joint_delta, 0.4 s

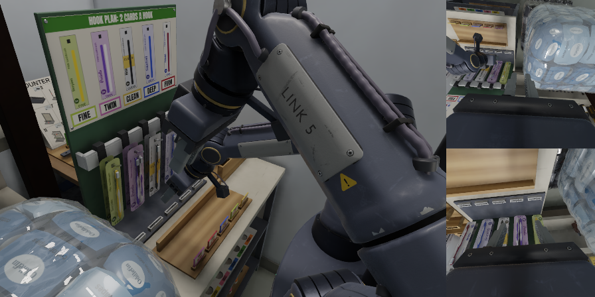R joints -85 61 -66 96 31 37 16, 489 78 217, 53 1 -85, -1 100 1, 61. L joints -50 -17 -13 90 -34 97 26, 327 251 485, 40 0 -92, 0 100 0, 17. Torso joints 457. Base. Camera 124 518 721, 39 -75 -54, -86 -50 8

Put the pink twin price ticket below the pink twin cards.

R452511565588532500532500 B500500500
